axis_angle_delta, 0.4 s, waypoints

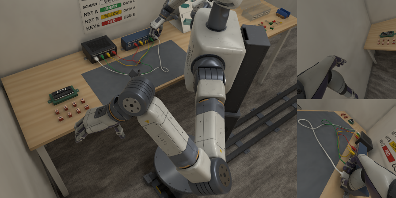R 305 -646 50, 1 2 -100, 76 65 2, 24, tips 15 27 124, 24 66 125, 6 64 125, -10 43 56, -22 41 51. L 396 483 478, 0 0 -100, -100 0 0, 96, tips 15 12 123, 21 -106 124, 4 -106 125, -13 -107 122, -28 -104 102. Base. Camera 244 875 1097, 4 -66 -75, -99 -10 4

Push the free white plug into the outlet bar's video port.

right position: -0.1 0.1 0.9; gripper: 2.8; thumb: 0.0 -0.2 0.0; index: 0.0 0.1 0.0; middle: 0.1 0.5 0.0; ring: 0.0 -0.1 0.7; little: 0.0 -0.1 0.6
left position: 0.0 0.0 0.0
base: 0.0 0.0 0.0
